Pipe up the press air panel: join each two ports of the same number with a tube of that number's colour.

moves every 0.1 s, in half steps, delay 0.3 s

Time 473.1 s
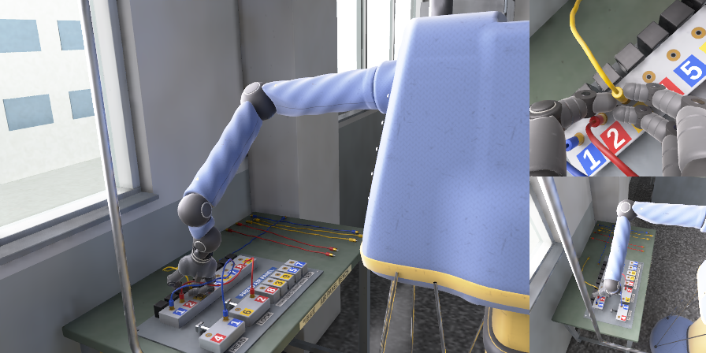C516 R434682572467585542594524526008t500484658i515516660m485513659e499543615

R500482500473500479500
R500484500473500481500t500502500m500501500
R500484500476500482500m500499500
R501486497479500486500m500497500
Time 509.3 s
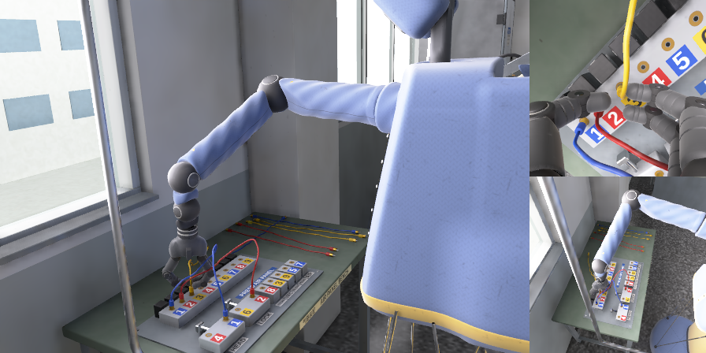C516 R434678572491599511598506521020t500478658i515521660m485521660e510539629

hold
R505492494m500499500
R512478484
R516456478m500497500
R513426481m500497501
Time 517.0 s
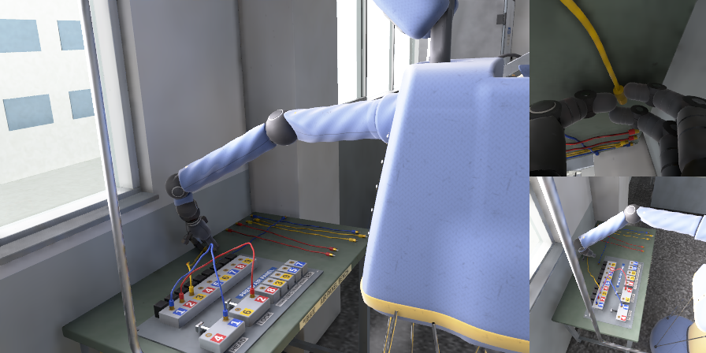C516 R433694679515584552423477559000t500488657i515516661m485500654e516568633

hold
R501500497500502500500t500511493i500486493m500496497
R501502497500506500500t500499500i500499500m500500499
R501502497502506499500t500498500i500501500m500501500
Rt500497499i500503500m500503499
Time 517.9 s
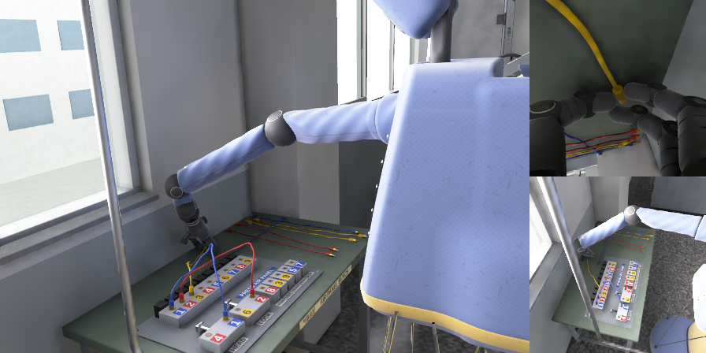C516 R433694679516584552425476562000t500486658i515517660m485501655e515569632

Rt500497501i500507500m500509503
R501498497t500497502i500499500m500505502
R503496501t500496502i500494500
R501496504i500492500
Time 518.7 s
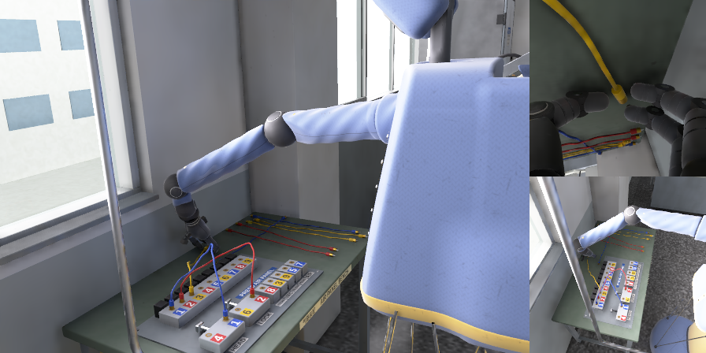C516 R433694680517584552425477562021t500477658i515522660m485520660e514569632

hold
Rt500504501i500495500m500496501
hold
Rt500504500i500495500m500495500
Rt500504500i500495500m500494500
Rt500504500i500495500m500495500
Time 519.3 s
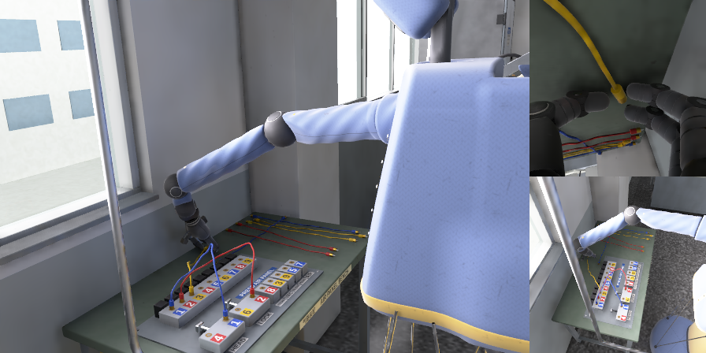C516 R433694680517584552425477562015t500481659i515518660m485518661e515569632

Rt500504500i500495500m500495500
Rt500504500i500495501m500494500
Rt500504500i500499501
Rt500506495i500495497m500495496
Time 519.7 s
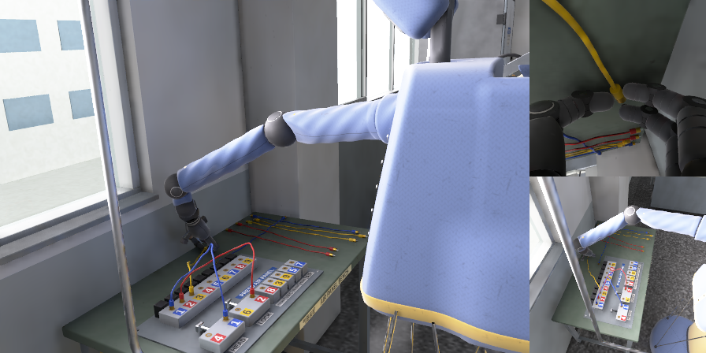C516 R433694680516584552425477562006t500485659i515515660m485512660e515569632

Rt500514490i500488493m500490493
Rt500520484i500481489m500485489
R501500497i500480489m500489493
Rt500518487i500478489m500490494
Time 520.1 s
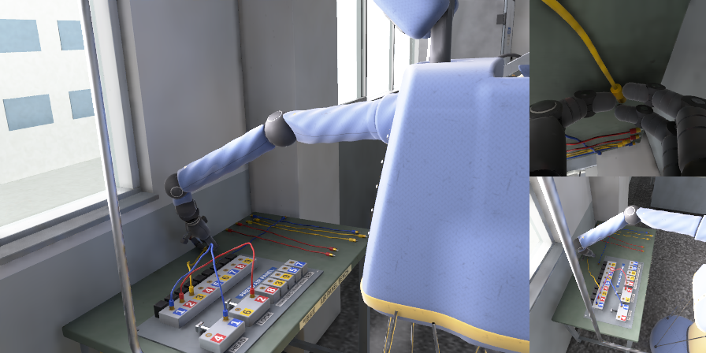C516 R433694680516584552425476561000t500488658i515515659m485504657e515569632

hold
hold
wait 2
R501484496498498501500
R500466492496494501500t500515490i500481491m500493496
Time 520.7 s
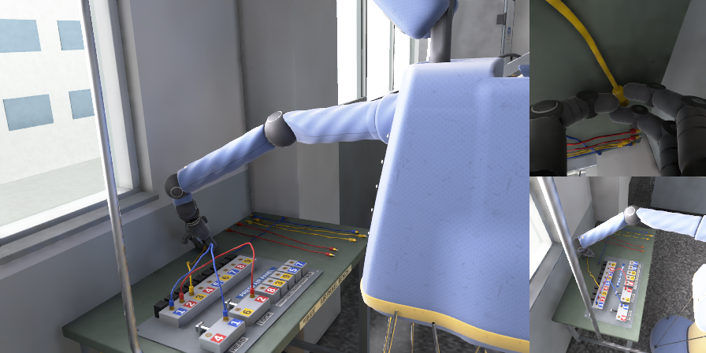C516 R433694680516584552425476562000t500490657i515515659m485500656e515569632

R495438483489480504500t500513492i500483492m500495497e530450537
R488418468478466505500t500510494i500486493m500498498e555428554
R481402460472452504500e566424559
R476406449471442503500t500509494m500498498
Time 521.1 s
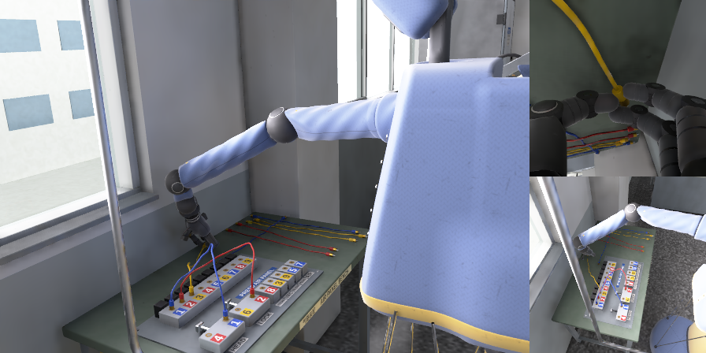C516 R432688679512586549421478557000t500489657i515514660m485500656e520562637

R469428441475434499500t500509495i500487494m500498499
R465452433480432498500t500508495e526466517
R463466430484430497500i500487493m500499499e510470505
R463470428487428493500
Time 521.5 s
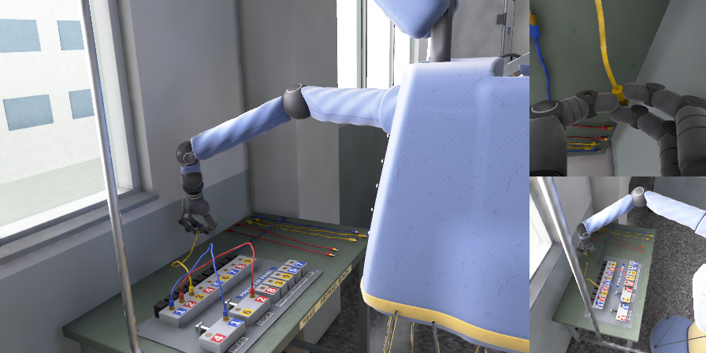C516 R427670668493594533404485522000t500489658i515514660m485501656e534546649

R465474429489428493500t500508495
R465472429489430493500
R467474427491430490500e467480475
R467474427493430490500e453478464
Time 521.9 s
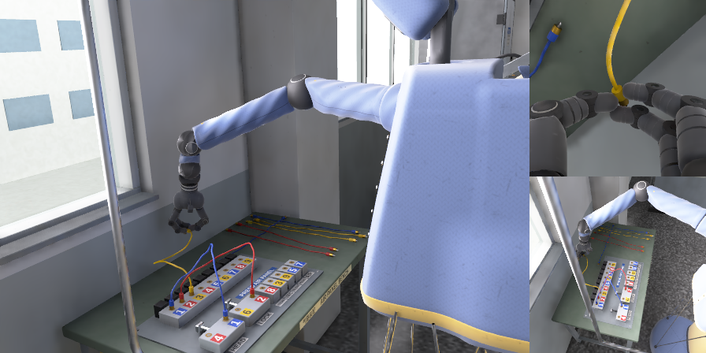C516 R419664653484597518405490471000t500489658i515514660m485501656e534540649

R465472427495430491500e447478458
R467474427496430489500e442476449
R467474427498430488500
R469476428501432489500
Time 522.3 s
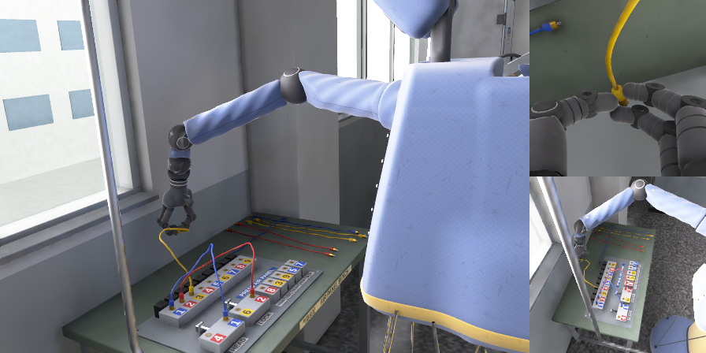C516 R411659637486599504433494426000t500489658i515514660m485501656e526533642

R472482429503432489500
R472486429503430489500t500507496e432502429
R474494431505432490500e436506430
R476502430507430489500e438514427
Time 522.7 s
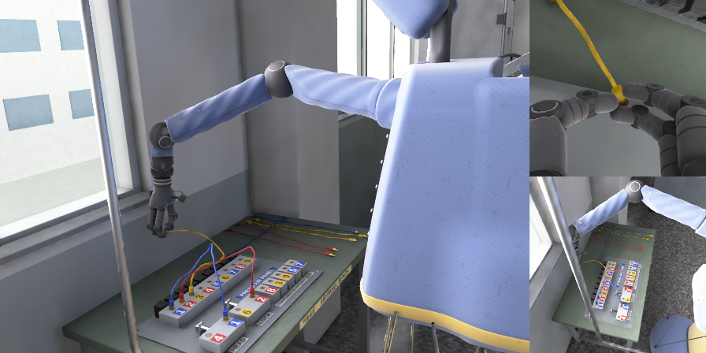C516 R404655621495600499481498402000t500489658i515514660m485501656e512527628

R477506432508430491500e442514428
R480516435508432493500e448522434
R480520437511430495500e454526439
R484526440511430496500e459522443
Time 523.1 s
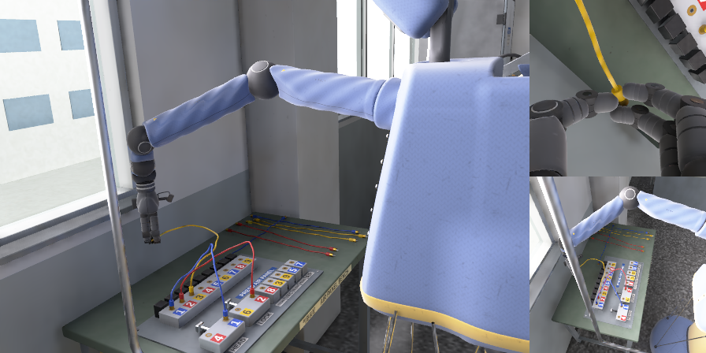C516 R399656606502600502534501406000t500489658i515514660m485501656e500527614

R485530440511430496500e466524450
R485530438512430498500e472520456
R485530440513430500500e480526470
R486528442511432503500e481520472
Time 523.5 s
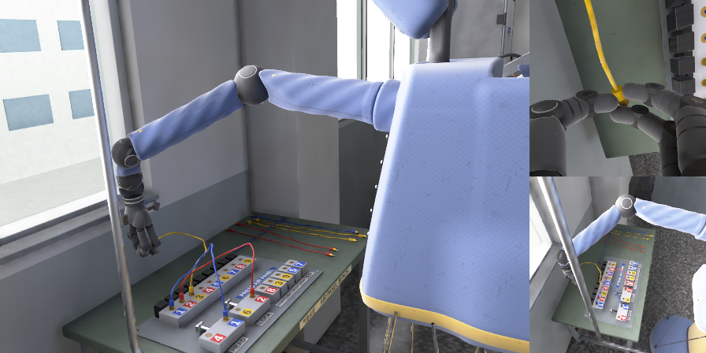C516 R395662593502599512578505438000t500489658i515514660m485501656e492531603

R486530442511430503500e485504471
R490530442510430505500e490502482
R504528446507436508500e507512517
R522526449505440509500e521516542
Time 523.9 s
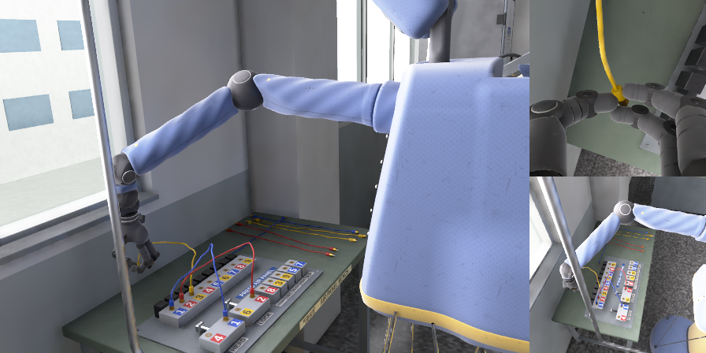C516 R391669580493598520599509488000t500489658i515514660m485501656e488532596

R542522460501446510500e535518565
R553518463497454511500e542522575
R549512470497464509500e543530572
R539510477498474507500e534536556
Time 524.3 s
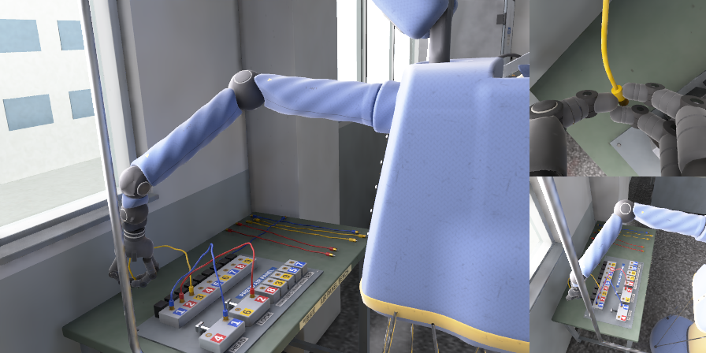C516 R395675569478596517593515535000t500489658i515514660m485501656e492533604

R519504486497486505500e521524533
R504500492498496501500t500503499i500489494m500501501e508514512
Rt500501500i500491495m500503502e501510502
hold
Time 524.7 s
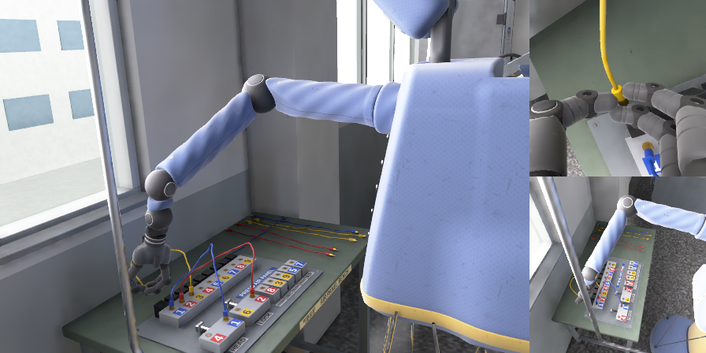C516 R402678564469595510582521553000t500489658i515514660m485501656e500538616

Rt500502499m500502501
Rt500504498i500490494
R502496499t500505498i500489494m500501500
Ri500489493
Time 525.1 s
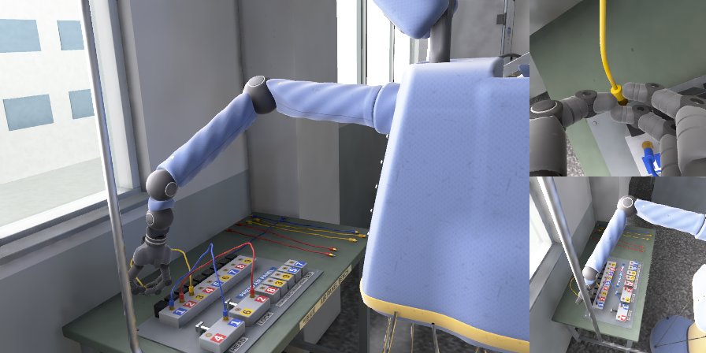C516 R402678564470595510582520553000t500488659i515514660m485502657e500538616

hold
hold
hold
R514516491
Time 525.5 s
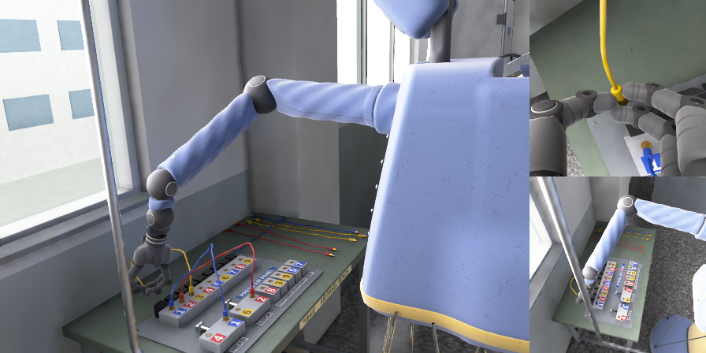C516 R402678565470595510583520553000t500488659i515514660m485502657e500538616

R524530484
R522526485
R512508492
R508502493
R508498493
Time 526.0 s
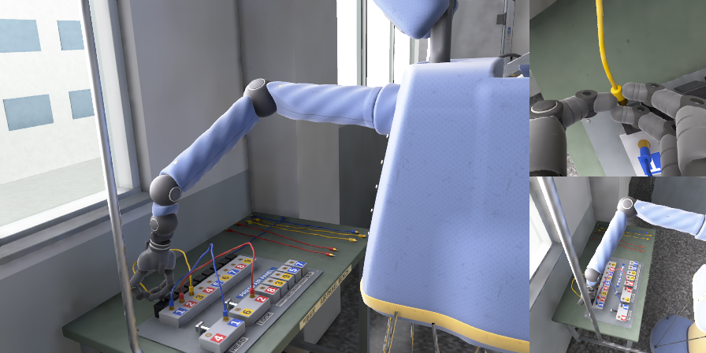C516 R406683562470595510582520553000t500488659i515514660m485502657e500541616

R508498493
R506498494
R508496493t500506497i500488492m500499500
R510496493t500507496i500487492m500498499
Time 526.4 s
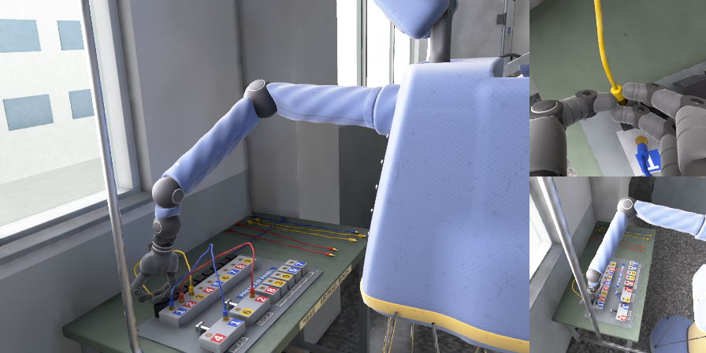C516 R407683562470595510582520553000t500488659i515514660m485502657e500542617

R510494493t500506496i500488492m500499499
R510492493t500508495i500487492m500499499
R508492491t500509494m500498499
R508492491t500512492i500489496
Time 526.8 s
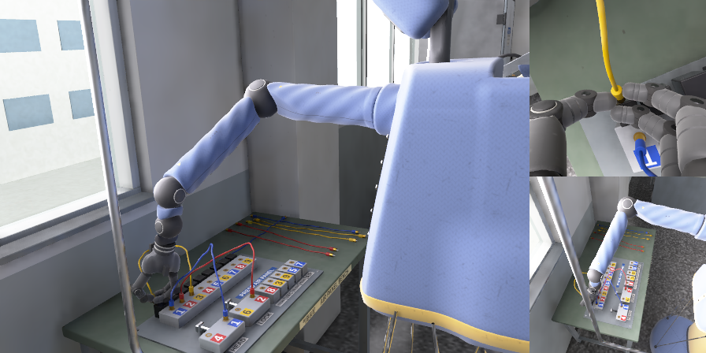C516 R409683561470595510583521553000t500487660i515514660m485502656e501541617

hold
R505496494i500488495m500498499
hold
hold
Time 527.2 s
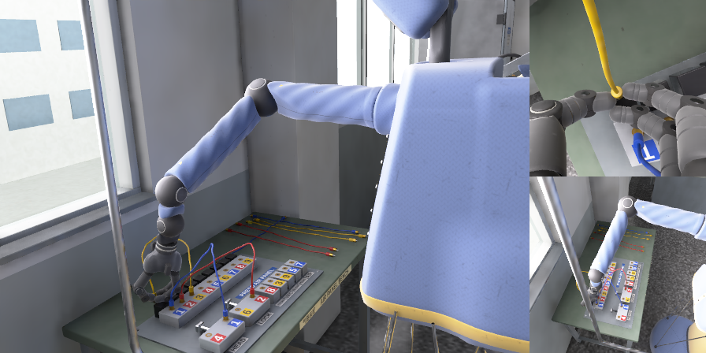C516 R410682560470595510582521553000t500487660i515514661m485501656e501541618

hold
hold
hold
hold
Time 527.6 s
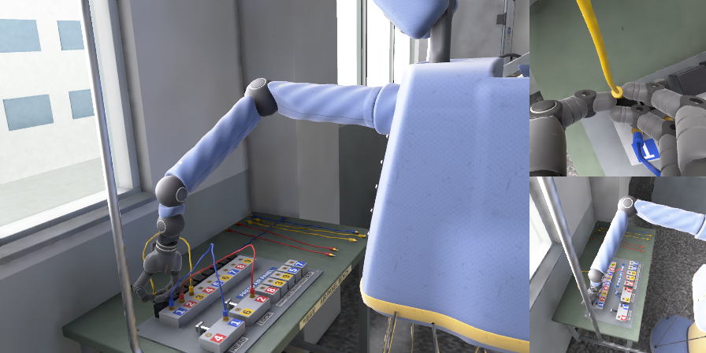C516 R410682560470595510582521553000t500487660i515514661m485500656e501540618

hold
Rt500515490i500486493m500496498
Rt500522484i500480489m500491495
Rt500524482i500478487m500489493
R505496494i500477487
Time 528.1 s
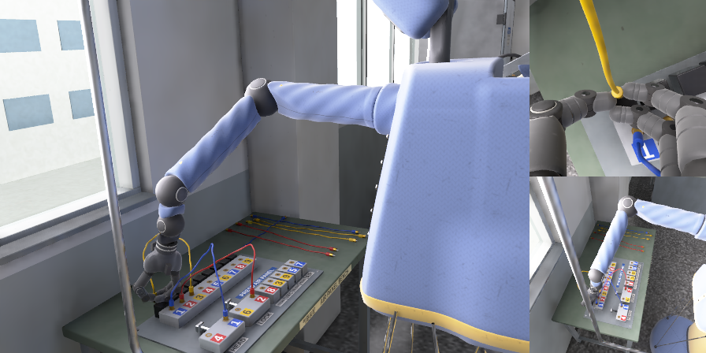C516 R410682560470595510582521553000t500487660i515514661m485500656e501540618

Rt500524481m500490493
R507498496i500476486m500490493
hold
hold
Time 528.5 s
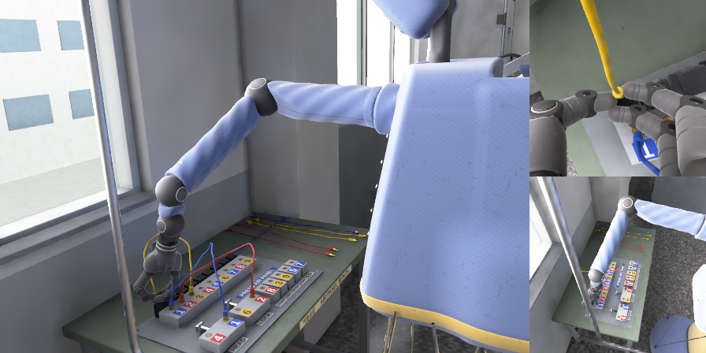C516 R410682560470595510582521553000t500488660i515515661m485499656e501540618

R505498494
hold
hold
hold
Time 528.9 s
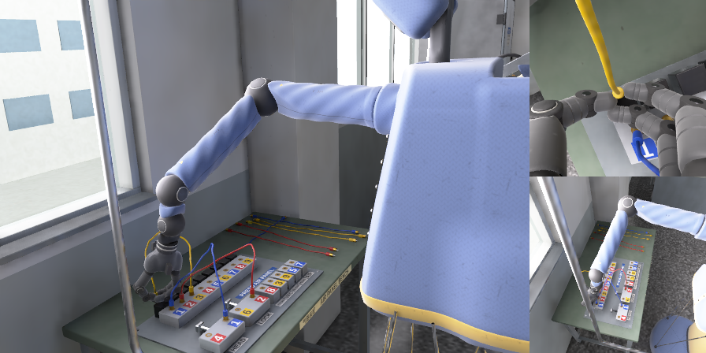C516 R411681560470595510582521553000t500488660i515515661m485498656e501540618

hold
hold
hold
hold
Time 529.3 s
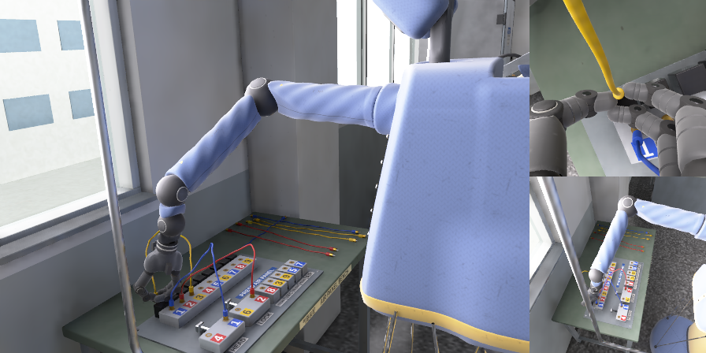C516 R411681560470595510582521553000t500488660i515515661m485498656e501540618

hold
hold
hold
hold
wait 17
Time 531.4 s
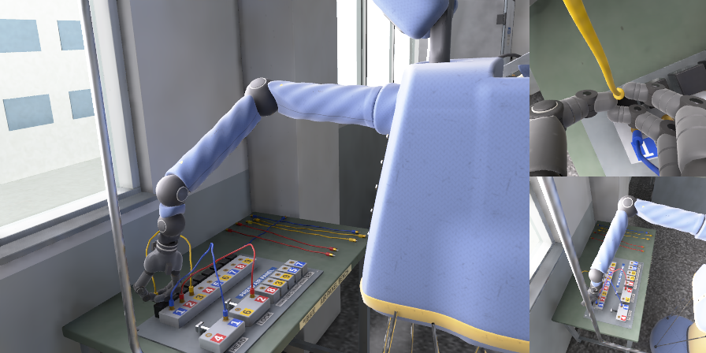C516 R411681560470595510582521553000t500488660i515515662m485498656e501540618

R503496495
R503492495
R503486495
R506478494
R517472495507500496500
R524470495512500492500
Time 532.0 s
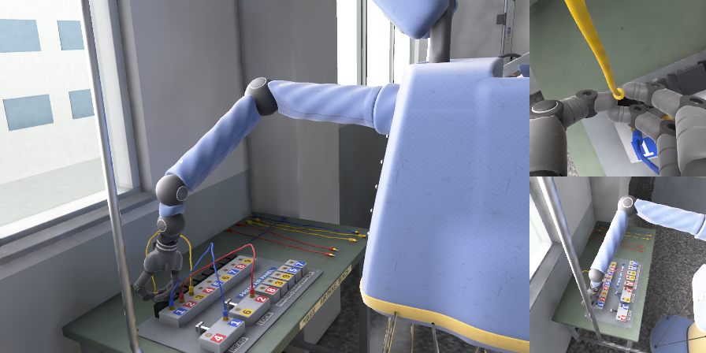C516 R411680560470595510582521553000t500488660i515515662m485498656e501540618

R515480493509500495500t500522483i500477487m500491493
Rt500524481i500475485m500490492e492492488
Rt500521484i500477488m500492494
R500496500t500518487i500480490m500494496
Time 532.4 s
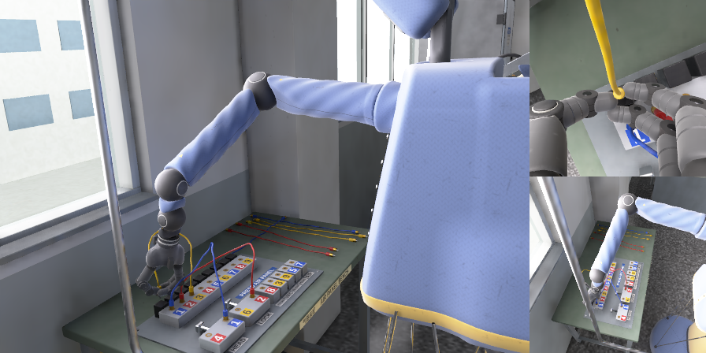C516 R414675559473595515583515554000t500488660i515515662m485498656e500535615

Rt500515490i500483492m500497498
Rt500513492i500485493m500499499
R500498494
R500496494
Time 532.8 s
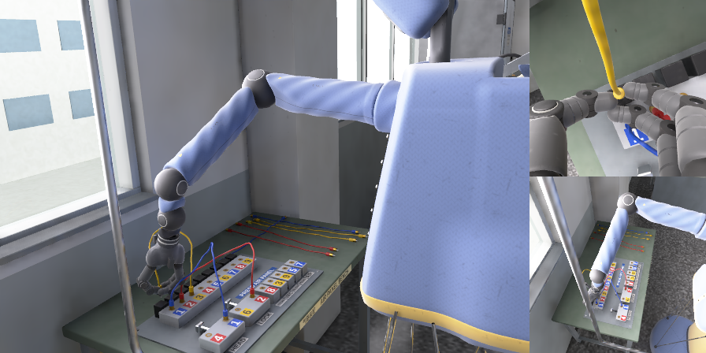C516 R414675560473595516583515554000t500488660i515515662m485498657e499534614

hold
R501498496
hold
hold
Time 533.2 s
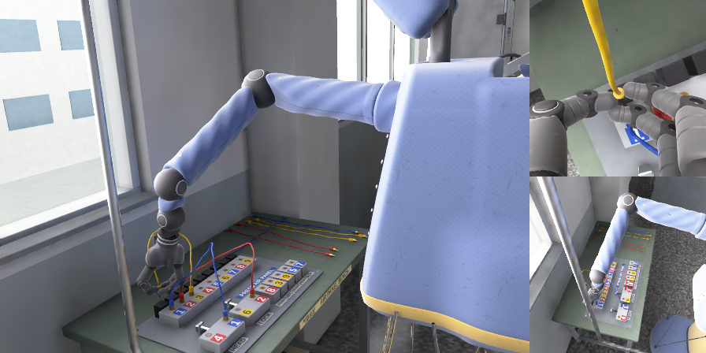C516 R414675559473595516583515554000t500488660i515515662m485499657e499534614

hold
hold
hold
hold
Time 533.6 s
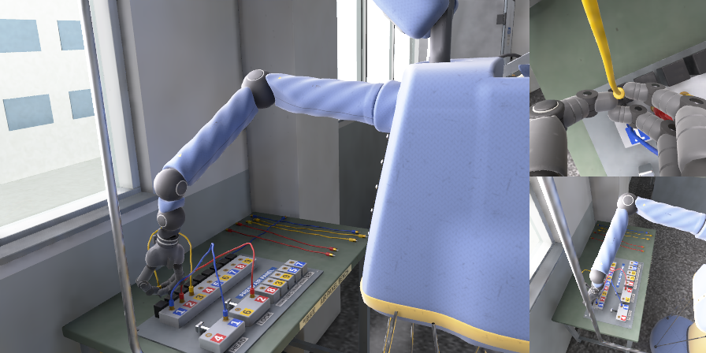C516 R414675559473595516583515554000t500488660i515515662m485499657e499534614

hold
R501476497499500498500
R501450497
R501422497499500496500t500514490i500484492m500497498
R501400496496500493500t500513491i500485493m500498498
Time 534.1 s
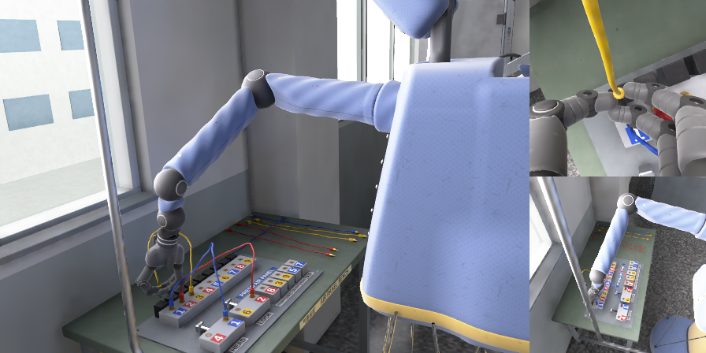C516 R414675559473595515583515554000t500488660i515515662m485499657e499533614

R499384498496500493500t500514490i500484492m500497498
R499378498496500493500t500516489i500482491m500495497e521428500
R504376499496500493500t500518487i500480490m500493496
R513374500497498490500t500520485i500478488m500492494
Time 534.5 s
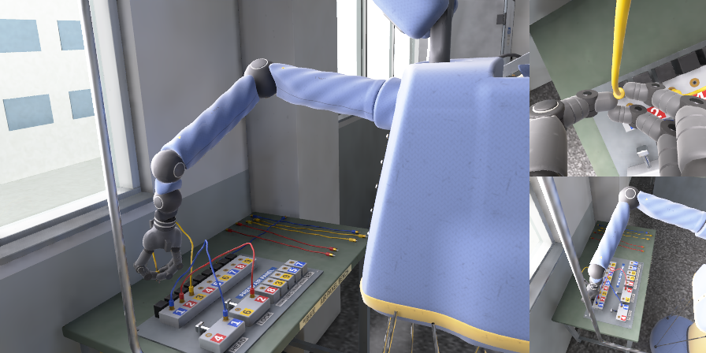C516 R414657559476596513583513554000t500488660i515515662m485499657e504520616

R533384506497494490500t500522483i500476487m500490493
R557394514496490493500t500524481i500475485m500489492
R585422524496484495500e572450549
R606448530499480496500i500474485
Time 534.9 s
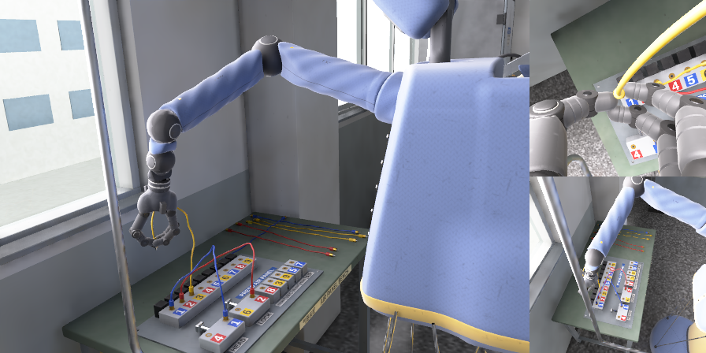C516 R417630560481598511583510555000t500489660i515515662m485499657e512504618

R616476531499478496500
R621494532499476496500
R621502533499476498500e595500569
R623504533499478498500e600500565
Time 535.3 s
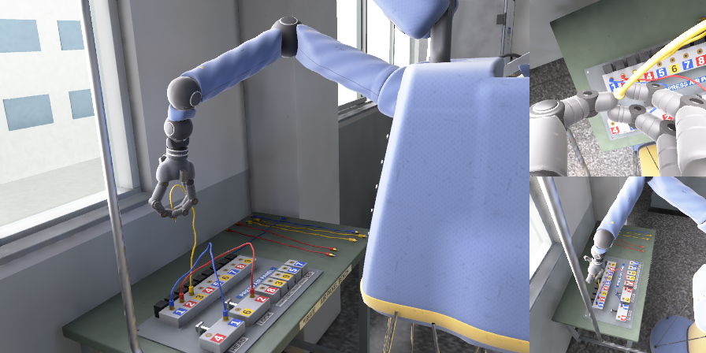C516 R437615566483598507576509565000t500489660i515516662m485498657e530494632

R625502532499478498500
R625504532501476497500
R623506533501476497500
R621510532499476498500e618526556
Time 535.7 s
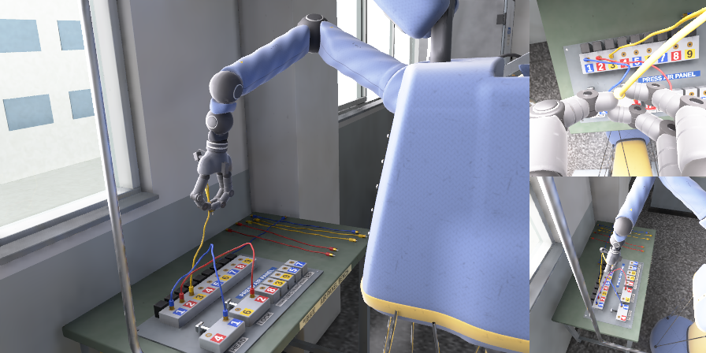C516 R463616574482598504563509577000t500489660i515516662m485498657e553494646

R616526531500478500500e620540555
R609546527499480504500e617562554
R585572518500486508500t500523482i500475486m500490492e593576549
R562594510500490513500e574592542
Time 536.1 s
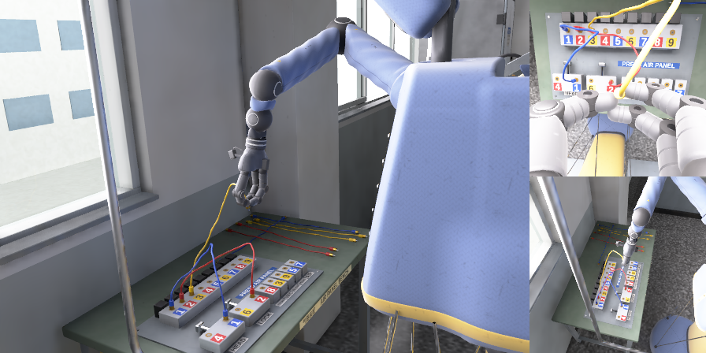C516 R490618582481598501548509587000t500489660i515516662m485498657e579500659

R539608503498494515500t500520485i500477488m500492494e557602535
R520612498499500517500t500519486i500478489m500493495
R513608496500500519500t500521484i500477487m500491494
R511606496502500518500t500524481i500474485m500489492e548606521
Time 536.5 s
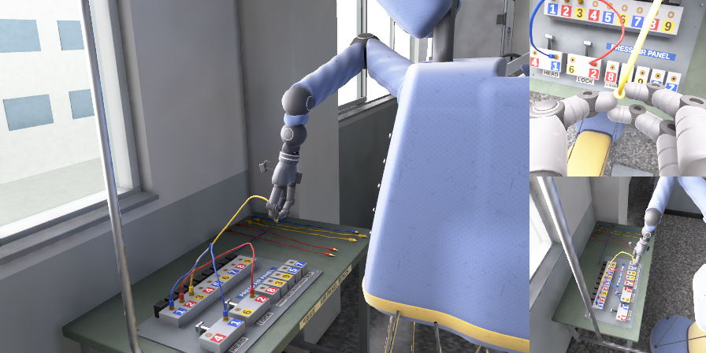C516 R507636586473596498538513592000t500489660i515516662m485498657e594518668

R502596499502502520500e547596515
R490584501504500520500
R484562503506500519500e550586507
R482544503505500515500e555584502
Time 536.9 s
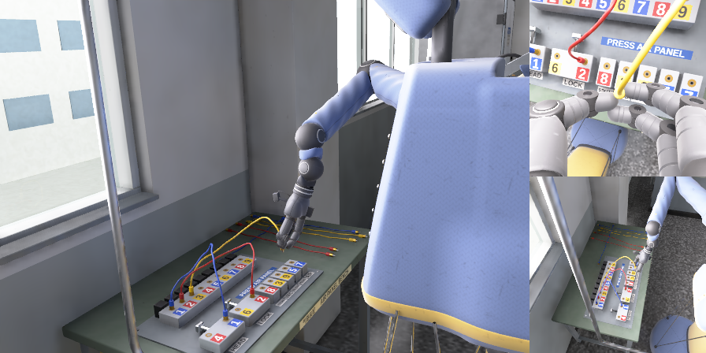C516 R509660586461592498536517592000t500489660i515516662m485498657e600540672

R490522503503500510500
hold
R497496497t500523482m500490492
Rt500520485i500477488m500492494
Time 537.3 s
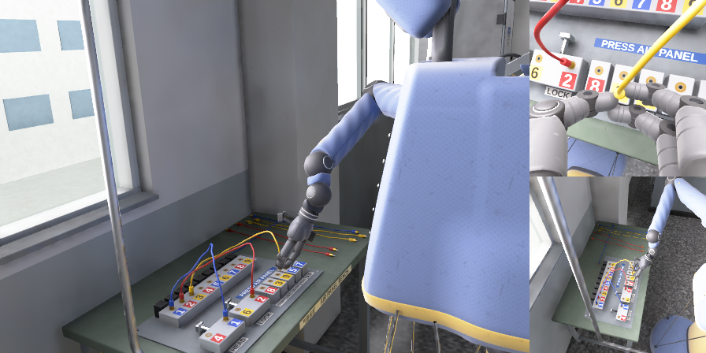C516 R506674587451587501533518592000t500489660i515516662m485498657e606555672

Rt500517488i500480490m500495496
R499496498t500514490i500483491m500497497
R499496498t500513491i500484492m500498498
R499496498
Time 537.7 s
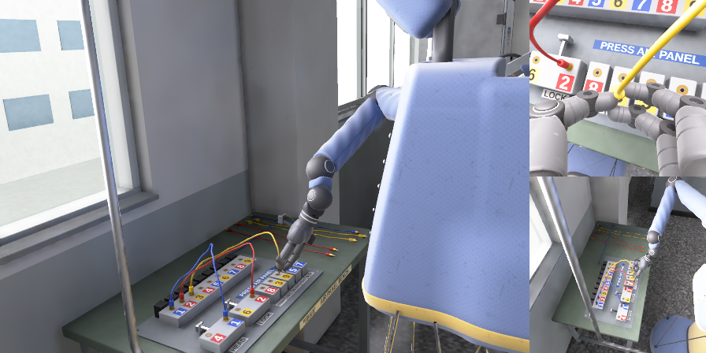C516 R505674587450587501533518592000t500489660i515516662m485498657e607555673

hold
hold
R487504498500500494500
R473510502502500487500
R465512502503502482500t500514490i500483491
